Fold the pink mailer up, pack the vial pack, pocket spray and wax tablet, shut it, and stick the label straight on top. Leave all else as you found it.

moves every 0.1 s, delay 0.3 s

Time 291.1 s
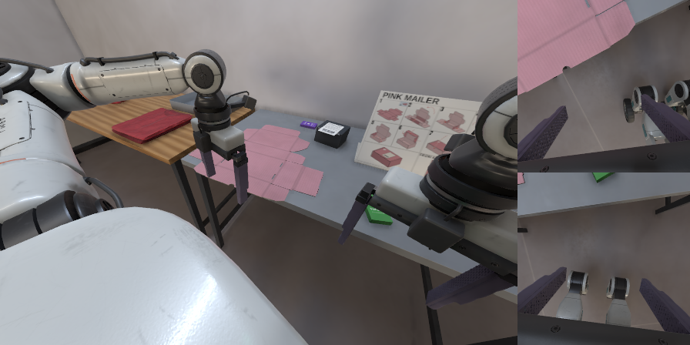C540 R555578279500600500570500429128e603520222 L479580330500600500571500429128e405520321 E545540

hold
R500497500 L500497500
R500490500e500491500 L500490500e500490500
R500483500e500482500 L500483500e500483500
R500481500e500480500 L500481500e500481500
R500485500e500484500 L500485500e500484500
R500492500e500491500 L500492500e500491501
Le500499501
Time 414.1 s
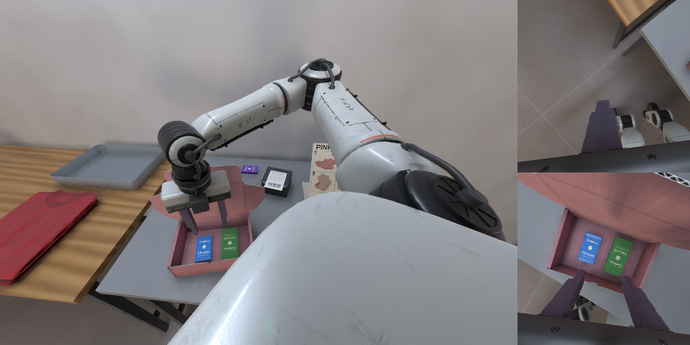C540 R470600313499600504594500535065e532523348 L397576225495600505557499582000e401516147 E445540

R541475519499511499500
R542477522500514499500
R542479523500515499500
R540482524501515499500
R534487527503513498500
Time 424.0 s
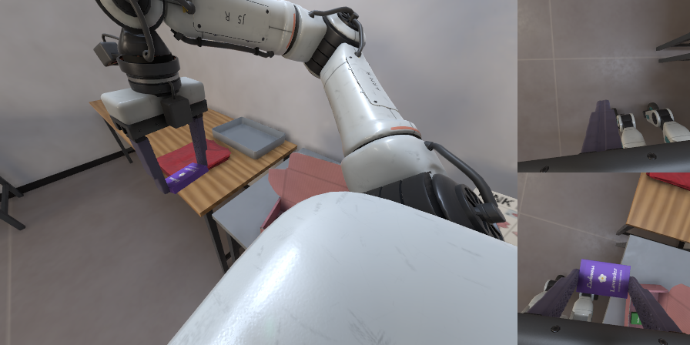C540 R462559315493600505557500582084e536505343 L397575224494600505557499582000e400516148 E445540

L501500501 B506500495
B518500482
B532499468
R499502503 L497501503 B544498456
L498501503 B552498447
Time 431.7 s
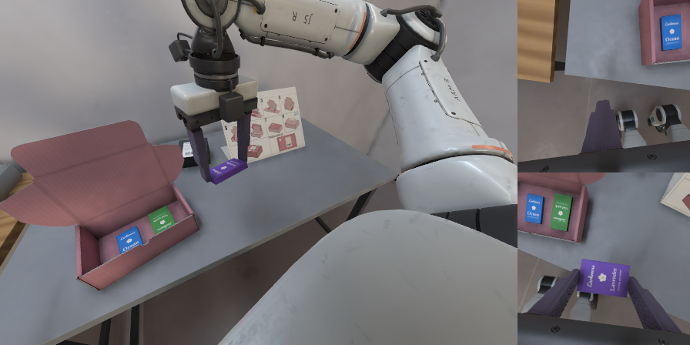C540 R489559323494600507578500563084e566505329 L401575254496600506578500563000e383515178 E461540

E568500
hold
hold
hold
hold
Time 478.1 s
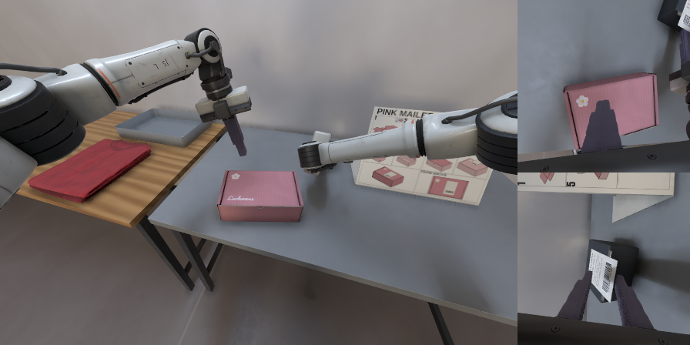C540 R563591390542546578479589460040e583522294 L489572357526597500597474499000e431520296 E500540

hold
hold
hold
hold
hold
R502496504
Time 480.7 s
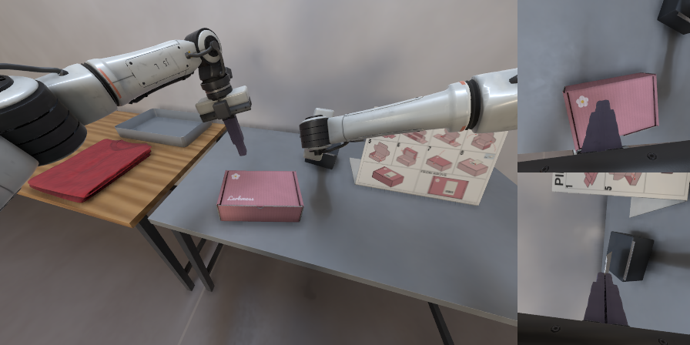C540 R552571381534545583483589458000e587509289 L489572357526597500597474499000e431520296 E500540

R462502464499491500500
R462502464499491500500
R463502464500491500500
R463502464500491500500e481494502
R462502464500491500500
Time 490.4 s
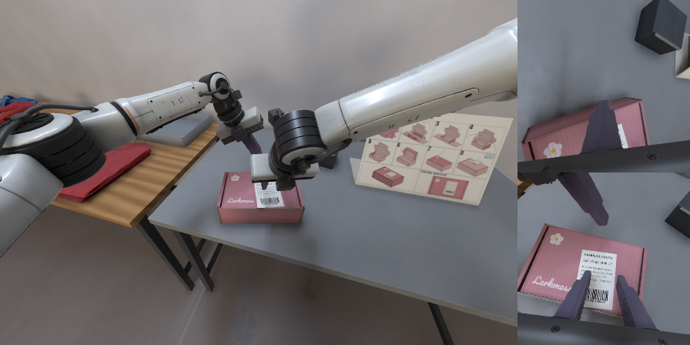C540 R509588337495583555599499510044e576496285 L506590367546588512589455495000e433535298 E500540

L500504498
hold
hold
R501505500
R501506500
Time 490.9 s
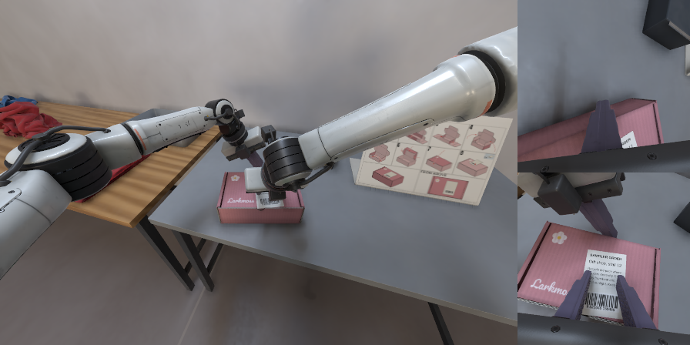C540 R508592338494582557599500511044e574497287 L507599365547587513588454494000e429538297 E500540

R501507503499502500500
R501507506499504500500
R501507509499504500500
R501507511499504500500
R502507512500505500500
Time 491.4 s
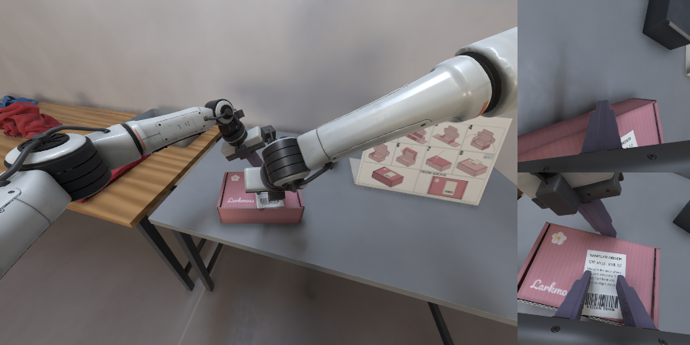C540 R507592339495582558600500509044e574498287 L507599366547587513588454494000e429538298 E500540

R502507511500505500500
R502507509
hold
hold
R502509504
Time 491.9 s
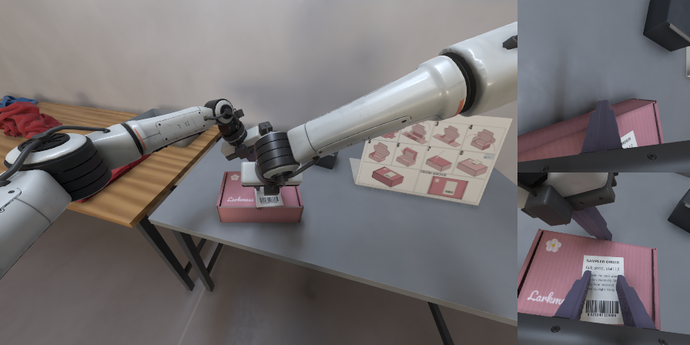C540 R507592342499582557600500502044e571499288 L507599366547587514588454494000e430538298 E500540

R502511504
R502512504
R502514505
R502514507499502500500
R502514509
R502514512500503500500
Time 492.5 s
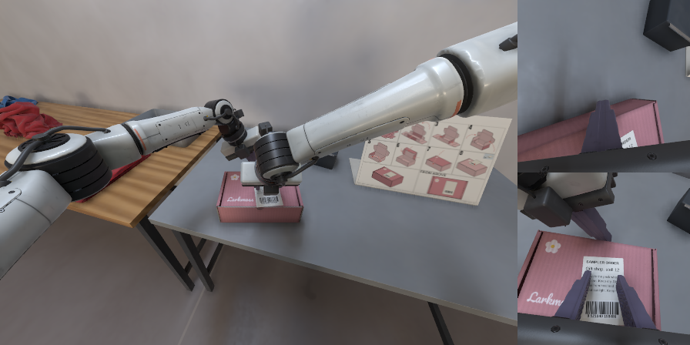C540 R507592342499582558600500502044e571499289 L507599366547587514588454494000e429538298 E500540

R502514514500503500500
R503514513500503500500
R503514514500503500500
R503514513
R503514514500502500500
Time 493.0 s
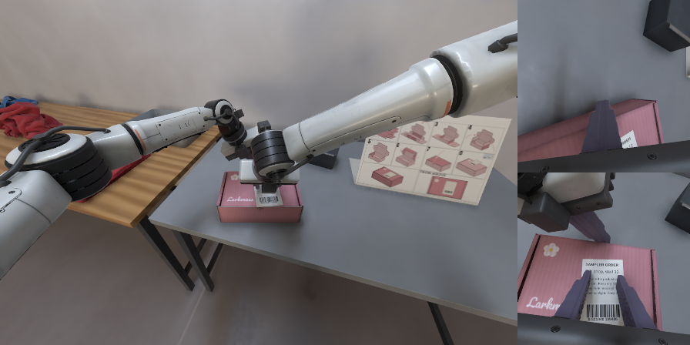C540 R507592344501582557600500498044e569500289 L506599367547587514588454494000e429538298 E500540

R503514514500503500500
R503514514500503500500
R503515511500502500500
hold
hold
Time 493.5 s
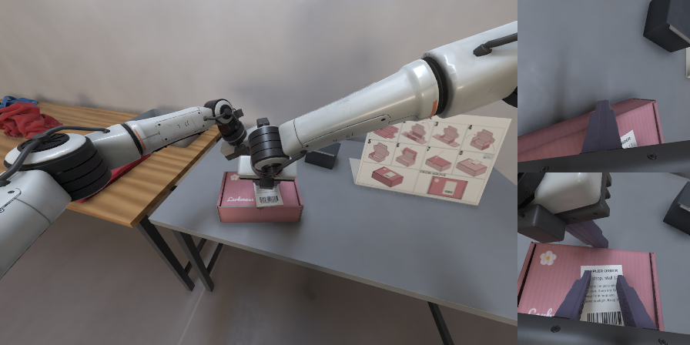C540 R507592347503582557600500494044e568501290 L506599367547587515588454494000e429538298 E500540

R502504504
R501494500500501500482e499493496
R500484496501503502500
R497477490503506506500 L501499499
R496480487504511512500 L499492506
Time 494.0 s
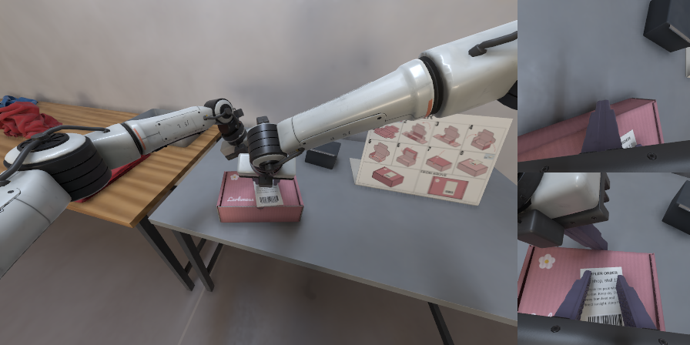C540 R507591347504582557600500492044e567500289 L507599365547587513588454494000e429538297 E500540

R496486485505516517500 L497483512
R496492484505519519500 L496471508
R496497484505519520500 L493465498499499501500
R495499484506519520500 L483476481497499501500e474481495
R496500484506519520500 L474493464495500502500
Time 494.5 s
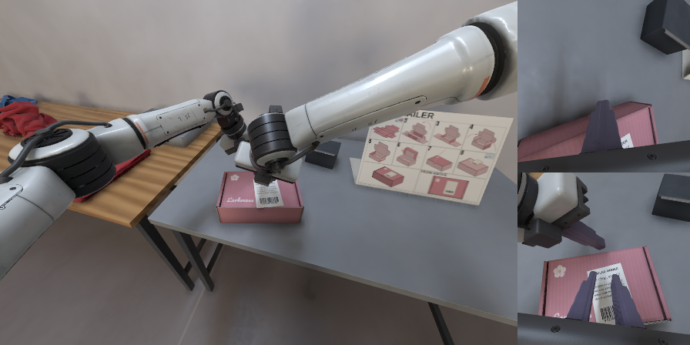C540 R505582341499579562594522474026e571495286 L506594368547587512588453494000e432537297 E500540

R496499484505519520500 L469501456493500502500
R497499484505519520500 L469504454493500502500
R497499484506519520500 L472510458493500502500
R496499484506519520500 L476515465494500502500
R497501484505519520500 L486519479
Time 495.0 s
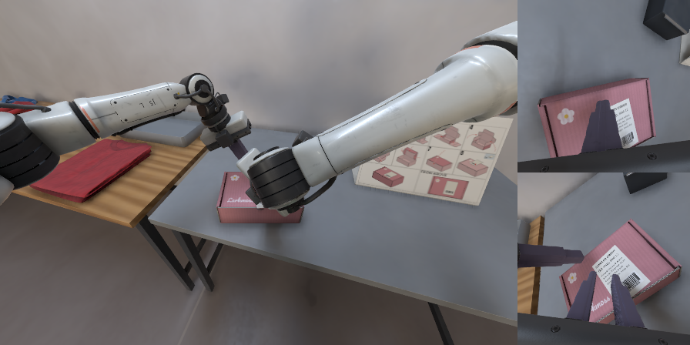C540 R503581332494570571564557448026e573496286 L494585353544589507590456499000e417529294 E500540

R497504485505519520500e482512508 L496519493
R498514487505517518500e477518510 L500512499
R498524490505515515500e476526513
R499527498503509510500e482524510
R500523506501503504500
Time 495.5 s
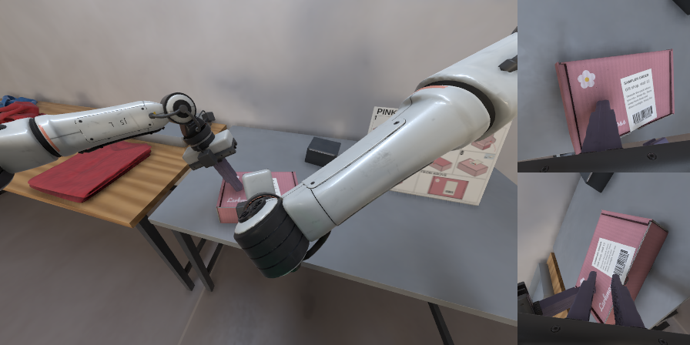C540 R501582324496560580517579441026e566502290 L486593341542591502591458502000e403532288 E500540

R500513506
R500505502
R500501500
hold
R500500501500499500504
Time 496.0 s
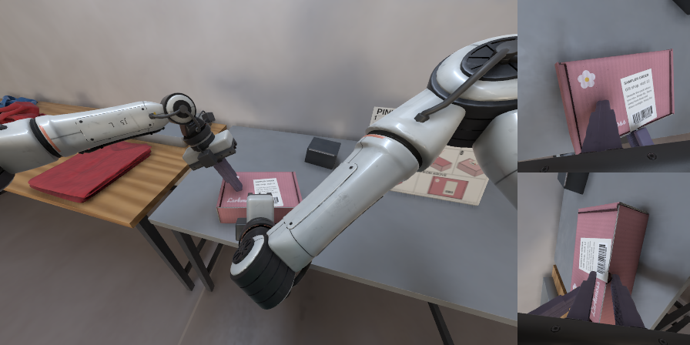C540 R501593324498557582501582443026e559512295 L486593341543590501590457502000e403532288 E500540

R499500500500493500500 L500505500
R497499499500487500500 L500505499
R496499499500484500500 L500505499499501501500
R496499499500483500500
R496499498499483500500
R496499498499483500500 L501506498
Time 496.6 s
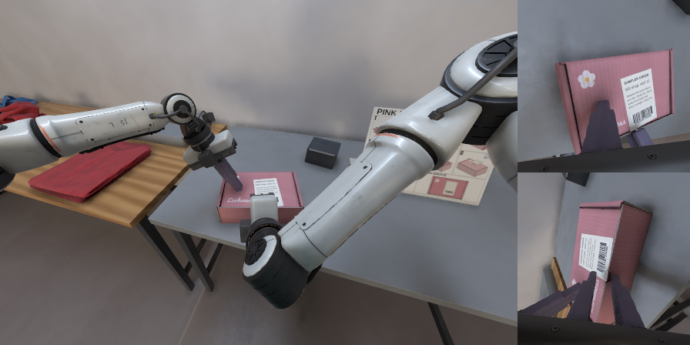C540 R501593323490557581507582443026e563511294 L486593341543590502590457502000e403532288 E500540

R496500497500483500500 L501506498500501500500
R497499497500483500500
R497499497500483500500e538506490
R497500497500484500500e539514491 L501506497
R498500500499490501500e526513493
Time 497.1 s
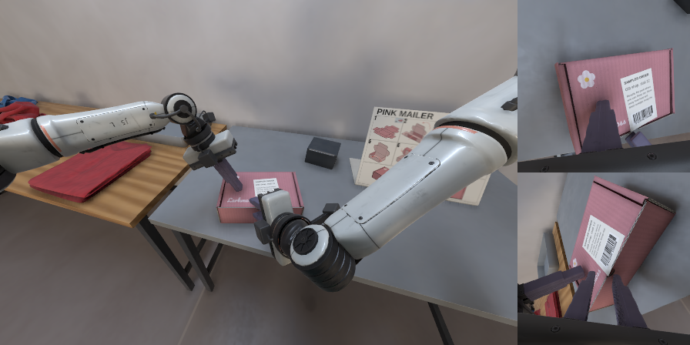C540 R498592322465557574525582449030e579508291 L486593341542591501591458501000e403532288 E500540

R499499505e513508497
R500500507500500500500e506508500
R501501506e504507501
R500500504e503504500
hold
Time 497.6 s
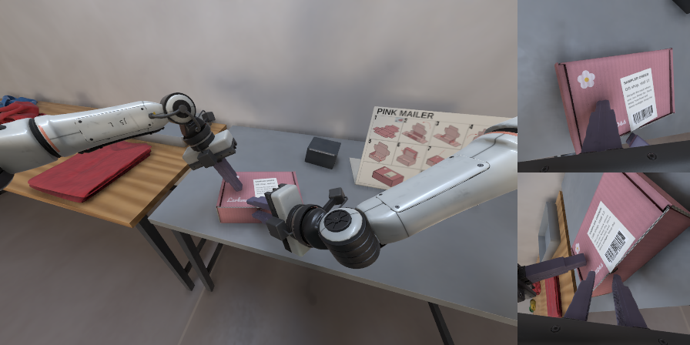C540 R497591322449557564535582455030e594512287 L486593341543590502590457500000e403532288 E500540

R500500501
hold
hold
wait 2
R500501502
hold
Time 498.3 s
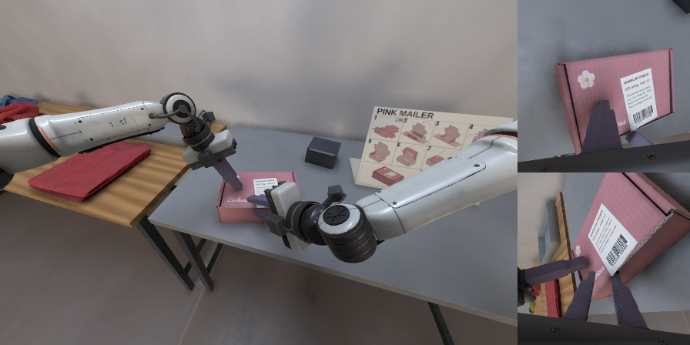C540 R497591323449557564535582455030e595514287 L486593341543590502591457500000e403532288 E500540

hold
L501508497
Re503507501 L501509497
R499501502 L501510498
R499500503e504509501
Re505510500 L501510497
R499499504
R499498504e505507499
R499497504e505508499
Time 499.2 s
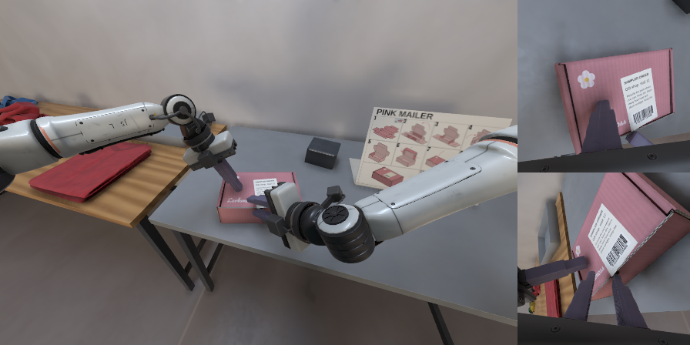C540 R497592324450558564536582455031e597517288 L486593341543590502590457500000e403532288 E500540

R499496504e502504500
R499495504
R499496505
R499496505
hold
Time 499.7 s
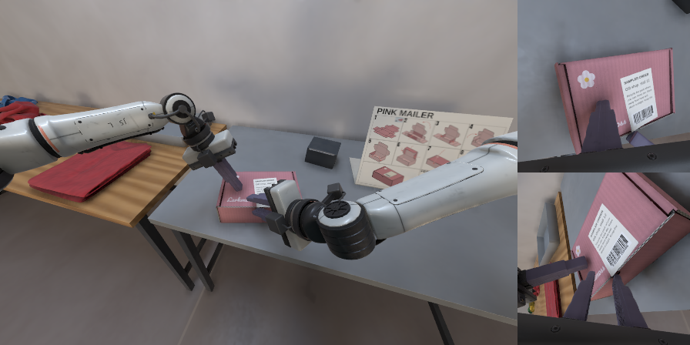C540 R497591324450558564536581454031e599519287 L486593341543590502590457500000e403532288 E500540

hold
hold
R499497505
R499495505
R499494505
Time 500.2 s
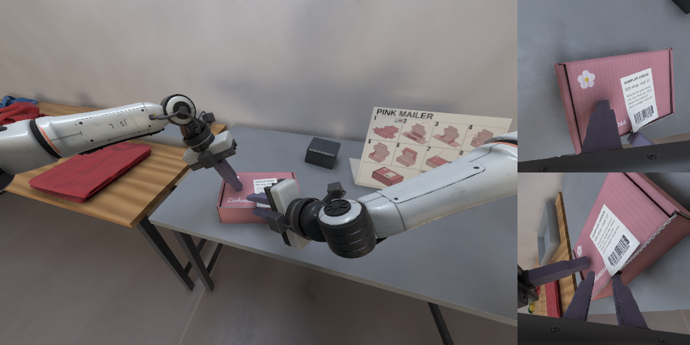C540 R497590324450558564536581454031e599519287 L486593341543590502590457500000e403532288 E500540

R499495506 L501510497
R500496507
R500497508
R501498510501505500500
R502499510501509500500
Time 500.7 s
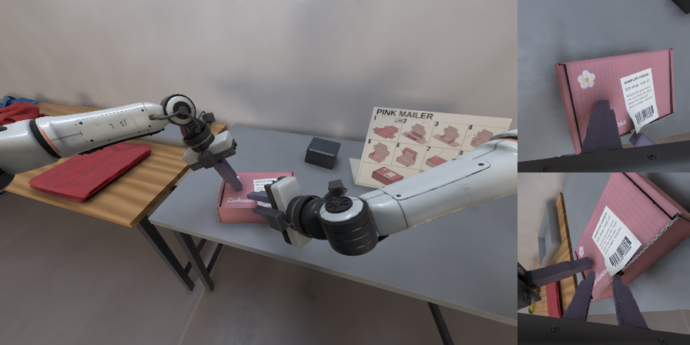C540 R497589324450558564536581454031e599518287 L486593341543590502590457500000e403532288 E500540

R501500508501507501500
hold
hold
R501500504502502500500
R500499502503503500500
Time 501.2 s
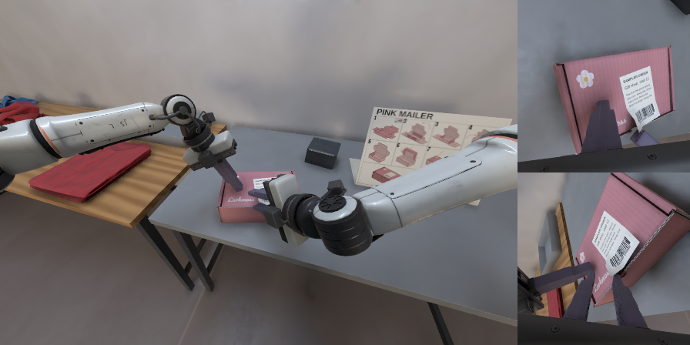C540 R498588326455558568532581451031e597518288 L487593341543590502590457500000e403532288 E500540

R500500502504505501500
R500500502504507502500
R500501501504507502500
R501500501505507501500 L500510497498501501500
R501500501505508501500
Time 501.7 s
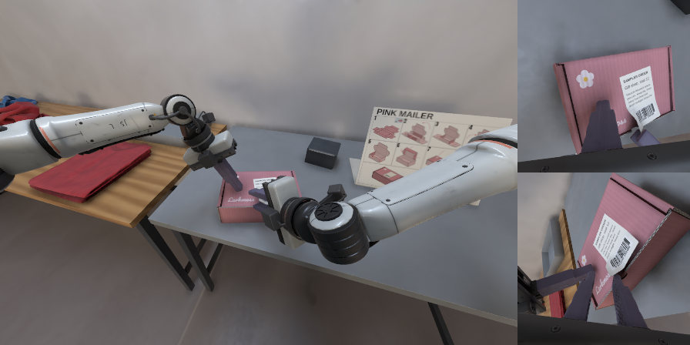C540 R498588326458555572528583453030e594520290 L486593341543590502590457500000e403532288 E500540

R500500501504508502500e480507508
R500500501504508502500
R501501501504508501500
R501501501504508501500
R501500501505507502500e477504505
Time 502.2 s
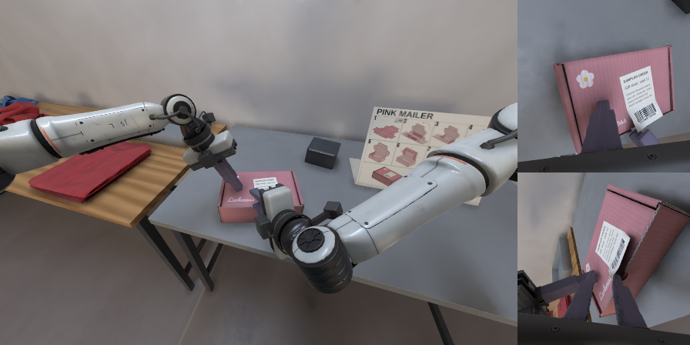C540 R498587327467548582519588456030e585525294 L486593341543590502590457500000e403532288 E500540

R501500501505507502500
R501500501504508501500e477506504
R501500501504508501500e478504504
R501500501504507502500e478502502
R501501500502505501500
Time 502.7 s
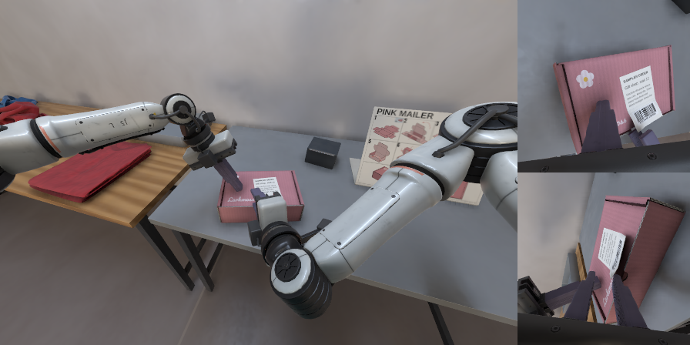C540 R499587327478539589510592462030e574528297 L486593341543590502590457500000e403532288 E500540

hold
R500500501500500500500
hold
R501501501
R504501503e502496499
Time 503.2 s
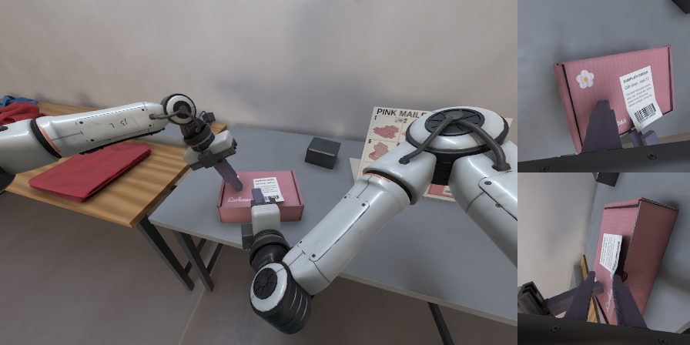C540 R499587327487534593505594466030e566530299 L486593341543590502590457500000e403532288 E500540

R508500505500501500500e504490499
R510500506e504489498
R510501505500501500500e503490498
R510501504500502500500e503491499
R510501504e504490499
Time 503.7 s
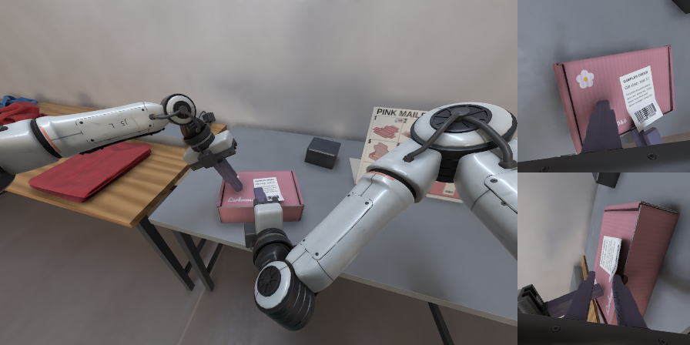C540 R501587328487534593504594466030e567528298 L486593341543590502590457500000e403532288 E500540

R511501504e505489498
R510500504500501500500e504489498
R506501503e500494498
hold
hold
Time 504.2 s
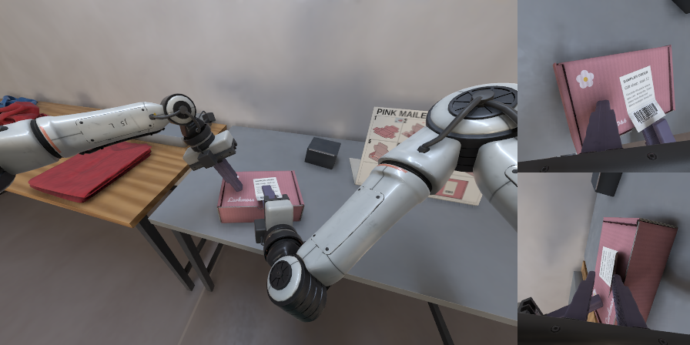C540 R507587330489534594504594467030e569522297 L486593341543590502590457500000e403532288 E500540

hold
R499500501497500500490
R499500501495500500482
R500503501495500499500
R500505500494500499473
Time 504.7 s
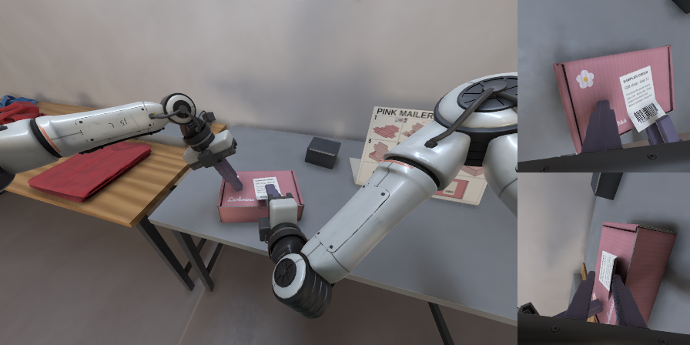C540 R509587331490534594503594466030e569520297 L486593341543590502590457500000e403532288 E500540

R500505499494500499500
R499502501496500500500
R499504501
R501503500
R501503499
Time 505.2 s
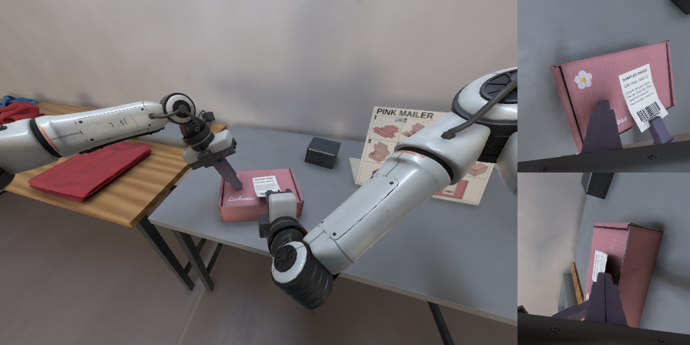C540 R509588330491543590505590457000e572518296 L486593341543590502590457500000e403532288 E500540

R500503499
R500503499
R500502499
R500501499499500500500
hold
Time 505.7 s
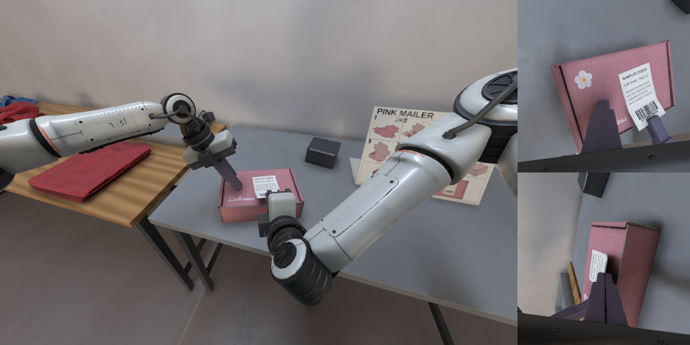C540 R509590330491545589505589455000e572519296 L486593341543590502590457500000e403532288 E500540

hold
hold
R500500500
R499498502
R499496503
R499495505
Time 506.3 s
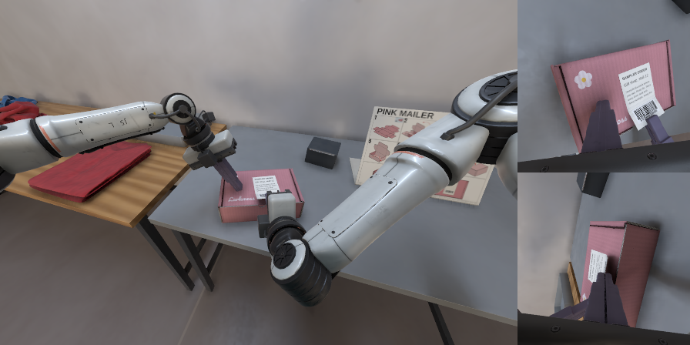C540 R509590330491545589505589455000e572519296 L486593341543590502590457500000e403532288 E500540

R499494506
R499495507
R499496506
R499496504
R499496504
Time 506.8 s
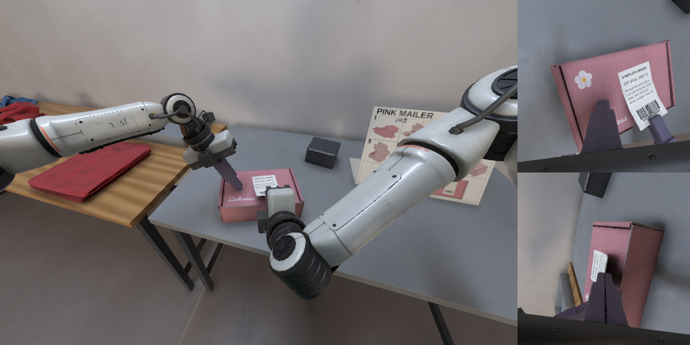C540 R508588331491546588505589455000e573517295 L486593341543590502590457500000e403532288 E500540

R500496504
R500496504
R500497503
hold
hold
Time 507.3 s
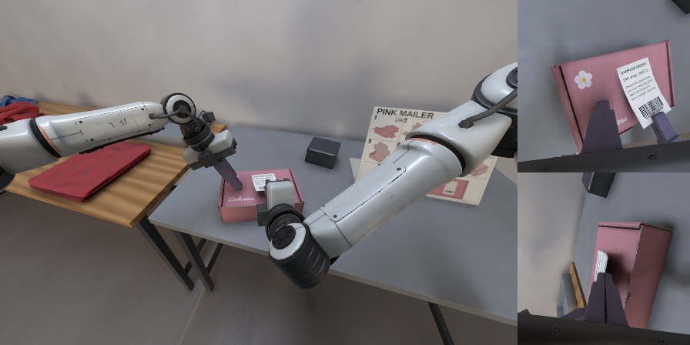C540 R508585333491545589505589455000e575516295 L486593341543590502590457500000e403532288 E500540

R500501500500501500500 L501505498498499502500
R500501500500503500500 L501499499498497503500
R500502500500504500500 L501494500498496503500
R500502499500503500500 L502489501499496503500
R500502499500503500500 L502487505500497503500
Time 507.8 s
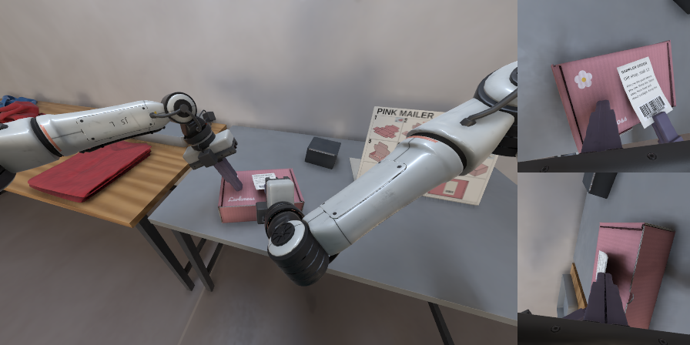C540 R508585334493545589504589455000e574515295 L486592341541591502591459502000e404531288 E500540

R500504500500503500500 L503488509500498503500
R500505500 L505490514500498504500
R501506499 L508493518500499505500e527489510
R501507498 L510496520500500505500
R500507499 L512498520500500505500
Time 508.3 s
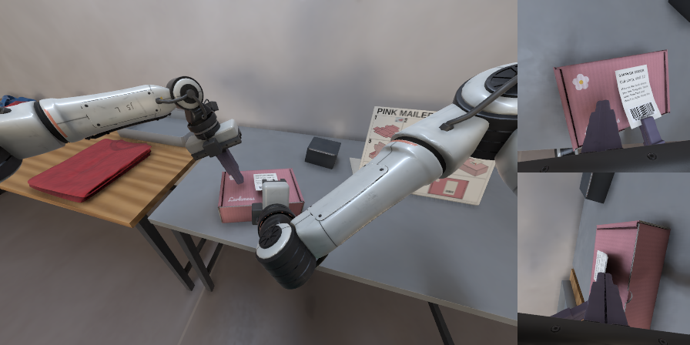C540 R508586333497545589502589455000e571517296 L488587344536593503593464507000e408527290 E500540

R499506499 L513501519500500505500
R500506499 L513503517500500504500
L508503510
hold
hold
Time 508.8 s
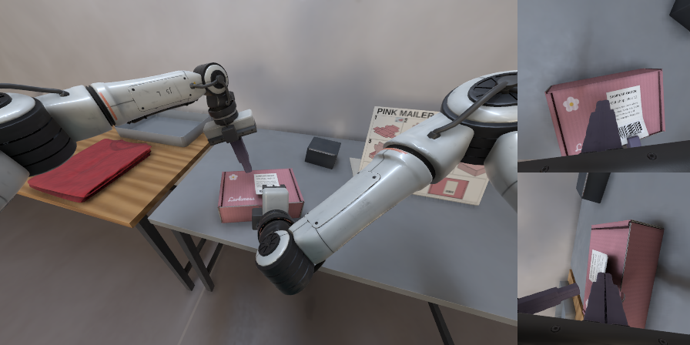C540 R508590333497545589502589455000e569519296 L494585354527596502596473508000e425524295 E500540

hold
hold
hold
hold
R500500499
hold
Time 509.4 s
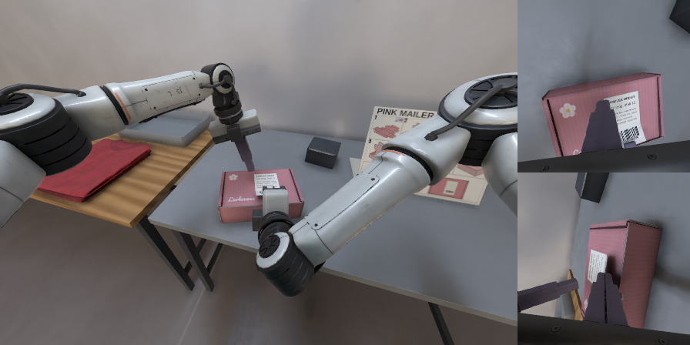C540 R508590333497545589502589455000e569520296 L495586356526597502596474508000e430525296 E500540

hold
hold
L512503500
L524507501
L528510500
L524510501
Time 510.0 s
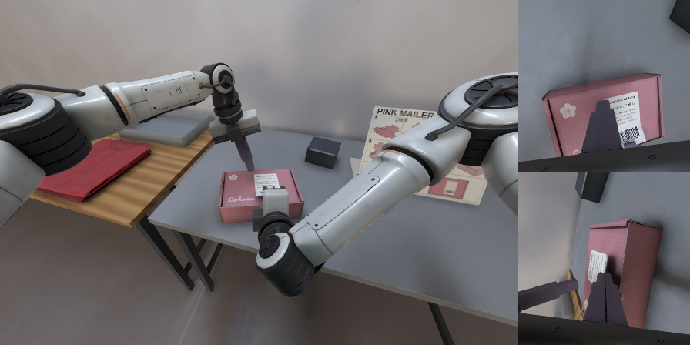C540 R508590332497545589502589455000e569520296 L495586356526597502596474508000e430525296 E500540

L517511501
L510513501
L504513501
L501510500
L501511500
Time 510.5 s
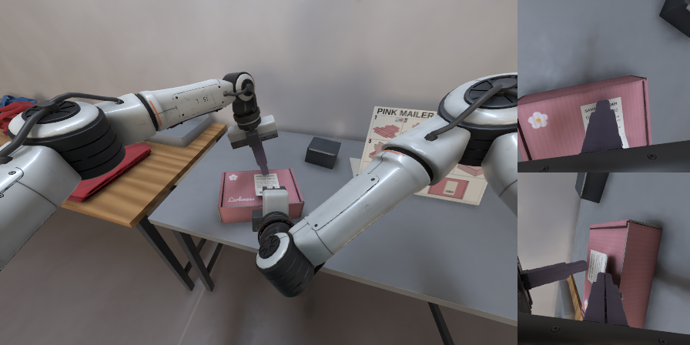C540 R508590332497545589502589455000e569520296 L507591356526597502596474508000e441528298 E500540

R499501500500500501510
R499500500
R499499500
R499498501499499501500
R499497499
